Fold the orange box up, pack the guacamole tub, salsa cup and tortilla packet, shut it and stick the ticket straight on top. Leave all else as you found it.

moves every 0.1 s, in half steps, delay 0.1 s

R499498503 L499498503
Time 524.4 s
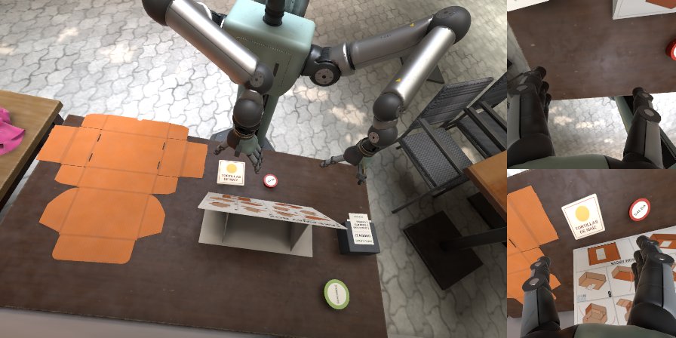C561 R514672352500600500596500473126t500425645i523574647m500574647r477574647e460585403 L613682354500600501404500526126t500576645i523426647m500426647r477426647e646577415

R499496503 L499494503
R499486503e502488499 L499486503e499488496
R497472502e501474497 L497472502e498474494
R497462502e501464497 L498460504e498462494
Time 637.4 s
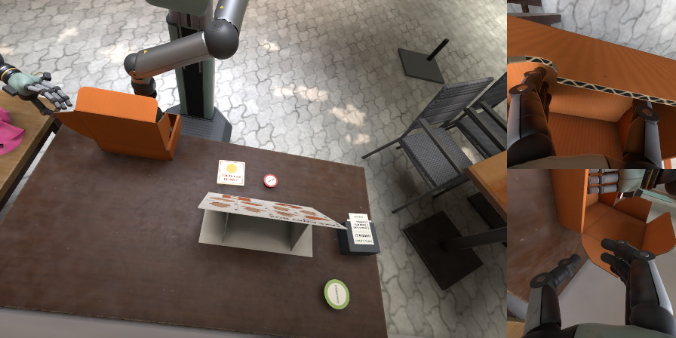C561 R359682388580548464555417512023t500478645i523520647m500518647r477538647e307620485 L430718400499598482600502507126t500575645i523427647m500426647r477426647e494609411

R479510444545500520500t500506500i500494500m500495500
R488500437537498516500t500503499i500498499m500498499r500498500
R495498436525498512500t500510496i500494498m500494498r500493499e582458366
R505496436513500508500t500502500i500499500m500499500r500497500e579460392 Lt500488504
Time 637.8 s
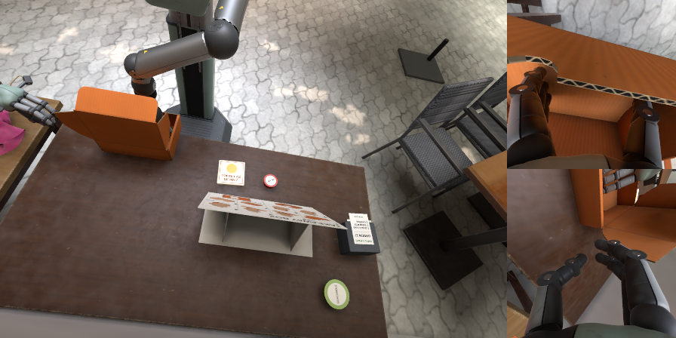C561 R354684376574565482563424488010t500485645i523513646m500512646r477537647e321613457 L430718400499598482600502507126t500576645i523427647m500426647r477426647e494609411

R515494441r500496500e574474417 Lt500489504
R535496459r500494501
R556500479499500503500r500491500
R565502492r500489500 Li500508503
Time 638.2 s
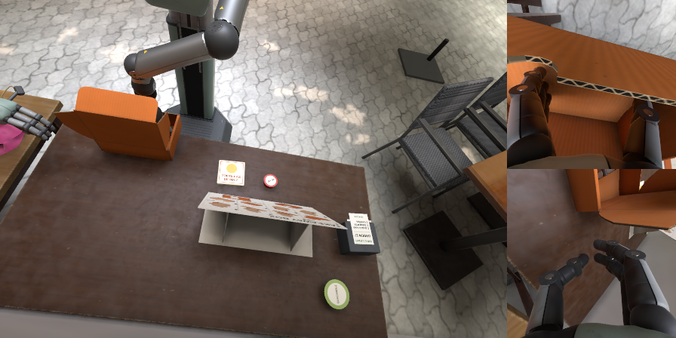C561 R359684365572567484565426485007t500487645i523512647m500511647r477530647e330611447 L430718400499598482600502507126t500576645i523426647m500426647r477426647e494609411

R565500499r500489500
R544502528499500498500r500488500
R519500562498500494500t500503499i500498500m500499500r500498500
R506498576498500489500t500500499i500499500m500501500r500494500 Lt500490504
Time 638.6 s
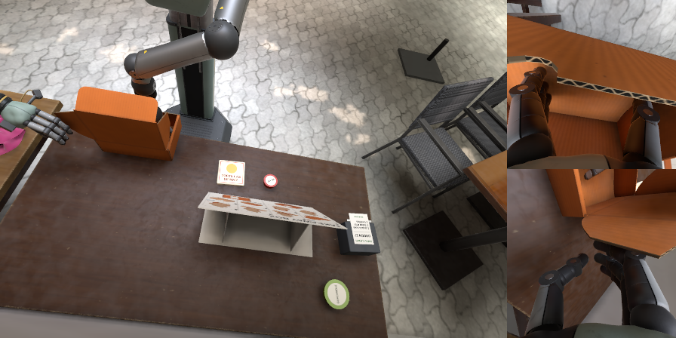C561 R370684369572567484565426485007t500486645i523512647m500512647r477517647e323616456 L430718400499598482600502507126t500575645i523426647m500426647r477426647e494609411

R511500572498500489500t500499500r500495500
R523502569498500489500i500501500m500501500
R534502567498500487500i500501500
R544502560498498487500i500502500 Lt500490503
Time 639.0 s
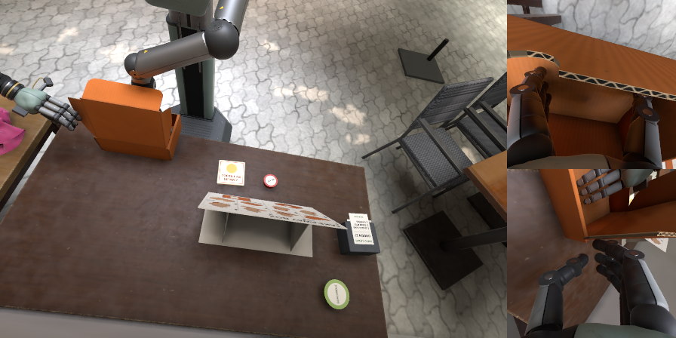C561 R373684384577561482560421486008t500486645i523510646m500512647r477513647e313621472 L430718400499598482600502506126t500576645i523427647m500426647r477426647e494609411

R554502550498498487500 Li500507502
R563502532498500489500i500503501
R566502515497500492500i500504501
R563500500
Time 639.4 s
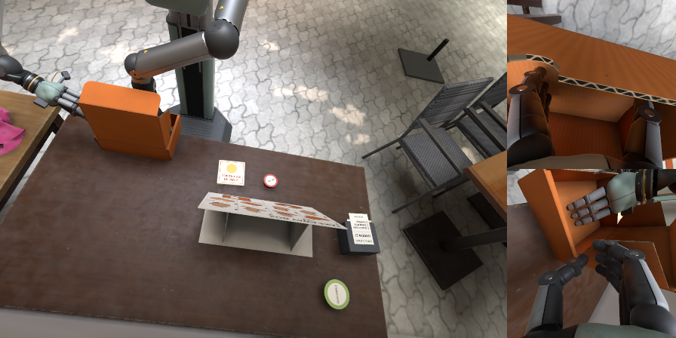C561 R384685392582555481553416488008t500486645i523511646m500512646r477512647e311625479 L430718400499598482600502506126t500576645i523427647m500426647r477426647e494609411

R560500488i500501500
R551500475i500499500 Li500507503
R539500466r500505502
R527500465r500506502 Li500506503
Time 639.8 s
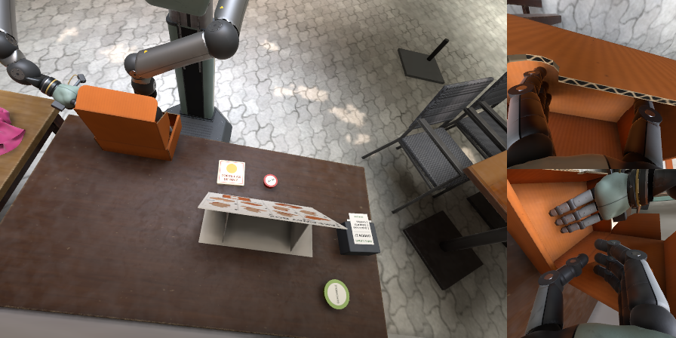C561 R395685389583553481552415488008t500486645i523513646m500512646r477509646e315628473 L430718400499598482600502506126t500576645i523426647m500426647r477426647e494609411

R519498468500500500500 Lt500490504
R510498476r500505501
R503498483r500504501
Rr500504501 Li500506502
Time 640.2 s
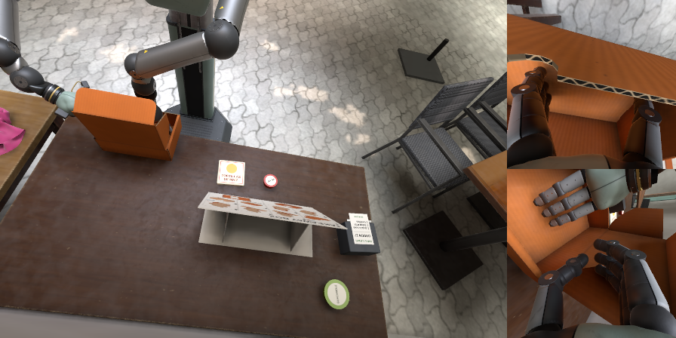C561 R399685383583553482552415488008t500486645i523512646m500512646r477512646e319629468 L430718400499598482600502507126t500576645i523426647m500426647r477426647e494609411

hold
Rr500503501
R501500502r500502501
R493500525
R482500551r500501501 Li500506501
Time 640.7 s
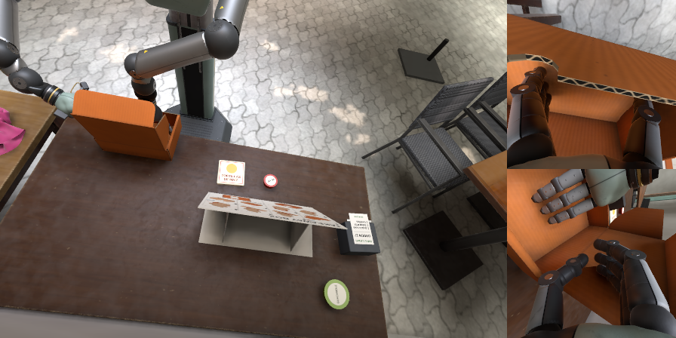C561 R398685383583553482552415488008t500486645i523512646m500512646r477514647e317629470 L430718400499598482600502507126t500576645i523426647m500426647r477426647e494609411

R463498555
R447498544r500499500
R437500532r500498499 Li500506502
R427500528r500498499
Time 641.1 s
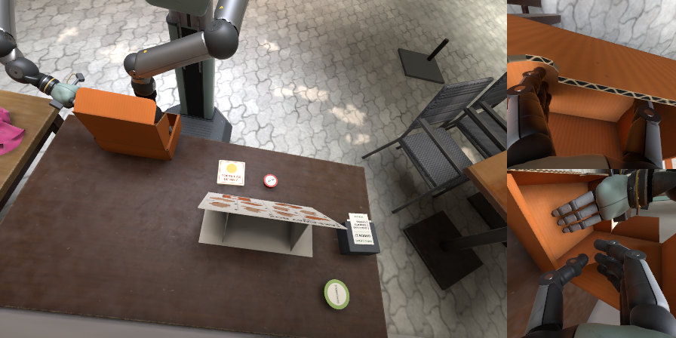C561 R389685394583553481552415488008t500486645i523512646m500512646r477514648e311625480 L430718400499598482600502507126t500576645i523426646m500426647r477426647e494609411

R417500531r500498499
R412500534
R441498524 Li500506503
R481498508
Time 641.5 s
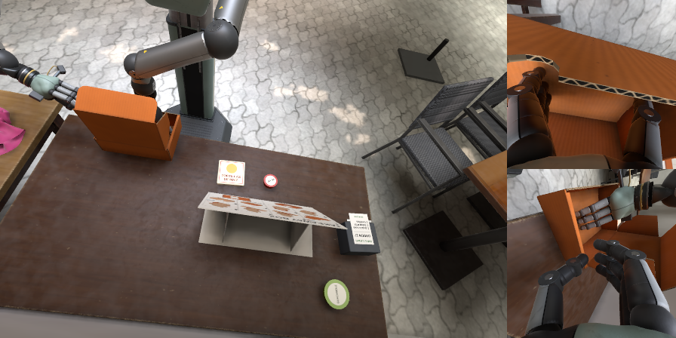C561 R370685400582553481552415488008t500486645i523512646m500512646r477513647e307621488 L430718400500598482600502507126t500576645i523426646m500426647r477426647e494609411

R503500501
hold
hold
hold
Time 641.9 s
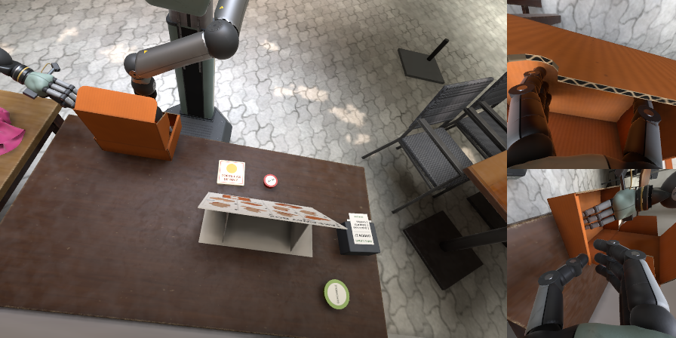C561 R370685401583553482552415488008t500486645i523512646m500512646r477513647e307621488 L430718400499598482600502507126t500576645i523426647m500426647r477426647e494609411

R501498502
hold
R501500502
Lt500491504
hold
Lt500491503i500505502
L503516498
L502516489t500492503
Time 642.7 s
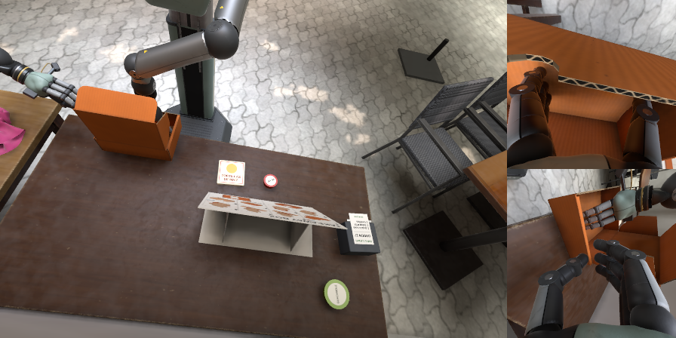C561 R370685401583553482552415488008t500486645i523512646m500512646r477513647e307621488 L430718400499598483600502507126t500576645i523426647m500426647r477426647e494609411

L501516477
L501516463
L500516454
L500516451
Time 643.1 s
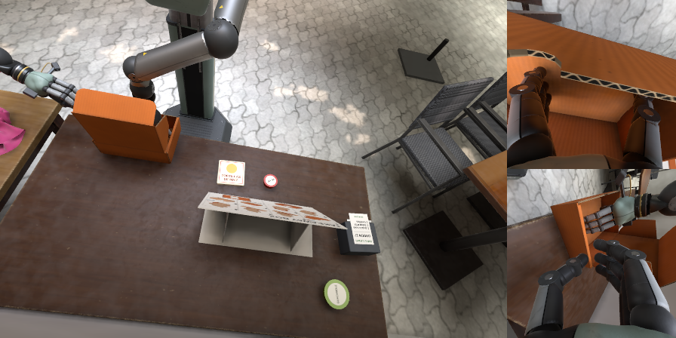C561 R370685401583553481552415488008t500486645i523512646m500512646r477513647e307621488 L429718394499599483600502507126t500577645i523427647m500426647r477426647e493610412

L502516457
L502516467
L503516476i500504502
L503516486
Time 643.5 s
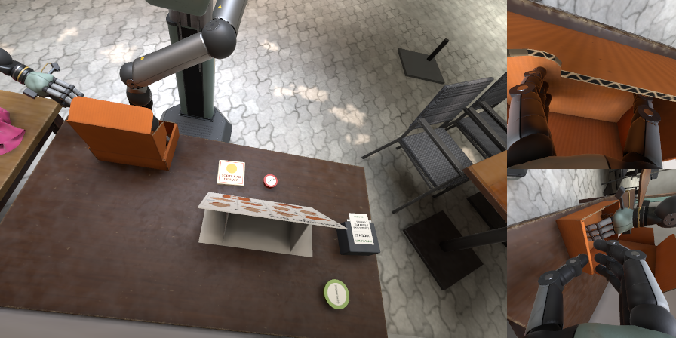C561 R370685401583553481552415488008t500486645i523512646m500512646r477513647e307621488 L429718388499599483600502507126t500577645i523427647m500426647r477426647e492610412

hold
hold
hold
R506500544500498500500 L505502497t500490503i500504501
